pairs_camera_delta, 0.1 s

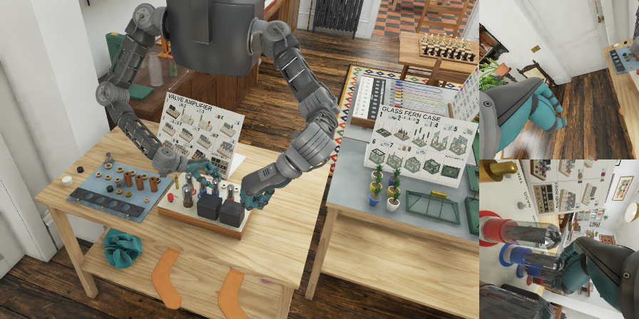R -101 92 1414, 69 73 4, 52 -53 67, 22, tips 14 29 124, 23 65 125, 6 66 125, -10 44 56. L 37 114 884, -8 77 63, 98 -5 19, 4, tips 15 -33 124, 16 -61 125, 7 -43 74, -10 -40 66. Base. Camera 1936, 3 -77 -63

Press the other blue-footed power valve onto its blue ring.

R: position x=+2 y=-2 z=-2 rotation rx=+0.1 ry=-0.3 rz=+0.0 grip=-15 thumb thumb_x=+5 thumb_y=+39 thumb_z=-19 index index_x=-2 index_y=-21 index_z=-8 middle middle_x=+0 middle_y=-20 middle_z=-9 ring ring_x=+0 ring_y=+0 ring_z=+0 | L: position x=+0 y=+0 z=+0 grip=+1 thumb thumb_x=+0 thumb_y=+0 thumb_z=+0 index index_x=-1 index_y=+1 index_z=+0 middle middle_x=+0 middle_y=+0 middle_z=+0 ring ring_x=+0 ring_y=+0 ring_z=+0 | base forward=+0 left=+0 turn_left=+0.0
